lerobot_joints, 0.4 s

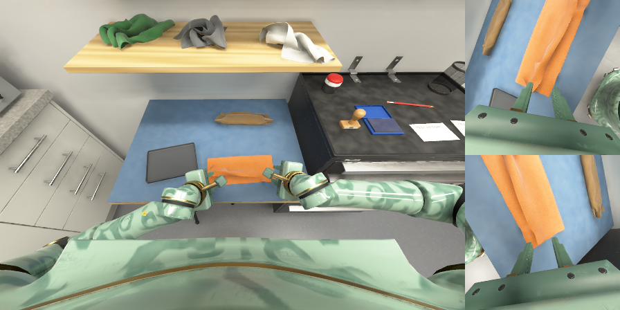R joints 46 52 -87 135 34 -91 32, 366 -158 868, 58 13 -80, 81 -13 57, 38. L joints 14 31 -60 134 25 -98 16, 340 73 871, 59 -23 -77, -81 -22 -55, 38. Torso joints 360. Base. Head 0 58. Camera 127 0 1381, 53 0 -85, 0 -100 0
{"right_j1.pos": 46.2, "right_j2.pos": 51.6, "right_j3.pos": -87.3, "right_j4.pos": 135.4, "right_j5.pos": 33.9, "right_j6.pos": -91.0, "right_j7.pos": 32.2, "right_grip.pos": 35, "left_j1.pos": 13.9, "left_j2.pos": 31.0, "left_j3.pos": -59.8, "left_j4.pos": 134.1, "left_j5.pos": 24.8, "left_j6.pos": -98.4, "left_j7.pos": 15.9, "left_grip.pos": 35, "t1.pos": 359.6, "forward.pos": 0.0, "left.pos": 0.0, "turn_left.pos": 0.0, "pan.pos": -0.1, "tilt.pos": 58.0}

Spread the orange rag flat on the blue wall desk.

{"right_j1.pos": 51.0, "right_j2.pos": 50.0, "right_j3.pos": -84.1, "right_j4.pos": 135.6, "right_j5.pos": 52.7, "right_j6.pos": -98.1, "right_j7.pos": 37.7, "right_grip.pos": 37, "left_j1.pos": 13.7, "left_j2.pos": 23.4, "left_j3.pos": -51.4, "left_j4.pos": 134.6, "left_j5.pos": 42.9, "left_j6.pos": -117.1, "left_j7.pos": 21.3, "left_grip.pos": 37, "t1.pos": 359.7, "forward.pos": -0.1, "left.pos": 0.0, "turn_left.pos": 0.0, "pan.pos": -0.1, "tilt.pos": 58.0}
